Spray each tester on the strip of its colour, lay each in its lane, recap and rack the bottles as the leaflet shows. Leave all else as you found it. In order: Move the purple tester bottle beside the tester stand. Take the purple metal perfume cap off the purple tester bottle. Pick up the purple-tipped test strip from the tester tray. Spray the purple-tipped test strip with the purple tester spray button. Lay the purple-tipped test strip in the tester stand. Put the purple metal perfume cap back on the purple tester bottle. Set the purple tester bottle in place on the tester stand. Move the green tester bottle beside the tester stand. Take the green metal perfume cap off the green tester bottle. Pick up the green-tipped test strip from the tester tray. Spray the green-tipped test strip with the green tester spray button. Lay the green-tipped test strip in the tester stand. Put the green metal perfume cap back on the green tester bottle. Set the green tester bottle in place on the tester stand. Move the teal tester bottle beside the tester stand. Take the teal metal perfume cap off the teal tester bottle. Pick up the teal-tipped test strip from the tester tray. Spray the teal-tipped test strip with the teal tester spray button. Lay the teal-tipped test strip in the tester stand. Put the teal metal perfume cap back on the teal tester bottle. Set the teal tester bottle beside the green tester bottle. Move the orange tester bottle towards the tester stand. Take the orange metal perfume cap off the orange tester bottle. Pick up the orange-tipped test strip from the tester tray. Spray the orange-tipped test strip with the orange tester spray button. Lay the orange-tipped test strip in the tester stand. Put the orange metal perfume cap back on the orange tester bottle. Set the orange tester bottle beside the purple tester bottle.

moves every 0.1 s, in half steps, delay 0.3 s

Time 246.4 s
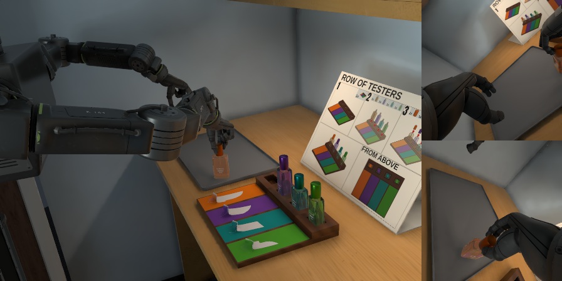C523 R493626533498600504552498586018t512523605i520554606m505554606r492534556l482533550e468573438 L465606578500600500406500467039t512486605i520435605m505435605r492466555l482467550e369551586

R499486496m499494497r500500497
R499472496t501514496i499493498l501500498
R497462497i499492497m500493497r500500498
R497464497r500500498l501500498
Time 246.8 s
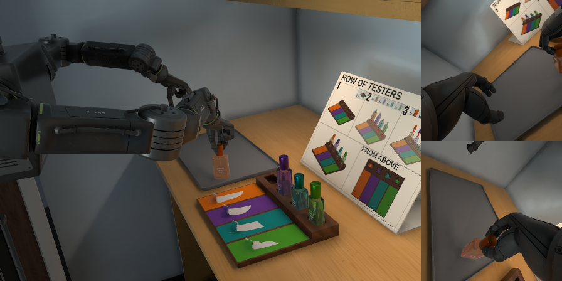C523 R493626533498600504552498586016t513525604i520554605m505554605r492534554l482533548e468572437 L465606578500600500406500467039t512486605i520435605m505435605r492466555l482467550e369551586

R499470499r500500498l500500498e504480502
R499482499
Ri498493498r499500498l500500498
hold
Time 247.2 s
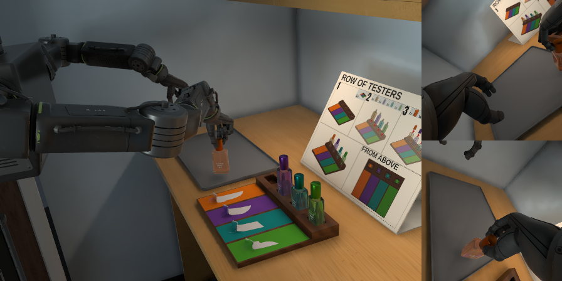C523 R493621533498600504552498586016t512525604i520554605m505554605r492534551l483533546e469570437 L465606578500600500406500467039t512486605i520435605m505435605r492466555l482467550e369551586

Rr500500498
hold
hold
hold
